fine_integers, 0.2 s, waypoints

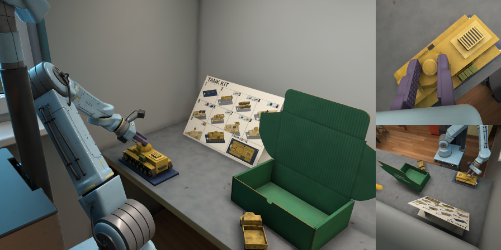R 372 357 115, 66 -38 -65, -50 -87 0, 25. Camera -233 -529 663, 62 67 -41, 73 -68 1
37184,35669,11475,25834,-6869,11978,2481

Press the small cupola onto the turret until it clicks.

37253,35743,12275,25833,-6862,11972,3567
